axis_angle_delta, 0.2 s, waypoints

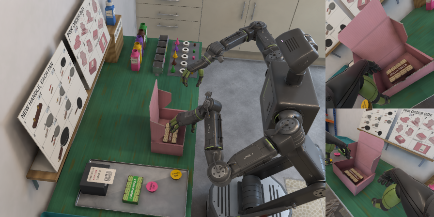R 437 -213 979, 10 40 -91, 93 30 23, 48, tips 15 15 124, 21 78 125, 4 79 125, -13 79 121, -28 81 109. L 461 60 937, 7 -1 -100, -100 5 -7, 80, tips 14 1 125, 21 -94 126, 4 -94 125, -13 -95 121, -27 -92 108. Base. Camera 452 1118 2160, 7 -69 -72, -99 -12 2

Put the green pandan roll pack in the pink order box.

right position: 0.0 0.0 0.0; rotation: -0.97 -0.21 -0.10 0.1; gripper: 4.8; thumb: 0.0 0.0 0.0; index: 0.0 0.0 0.0; middle: 0.0 0.0 0.0; ring: 0.0 0.0 0.0; little: 0.0 -0.1 0.0
left position: -0.7 6.1 0.2; rotation: 0.39 0.92 -0.01 0.6; gripper: 8.0; thumb: 0.0 0.0 0.0; index: 0.0 -0.1 0.0; middle: 0.0 -0.1 0.0; ring: 0.0 0.0 0.0; little: -0.1 -0.3 -0.2
base: 0.0 0.0 0.0
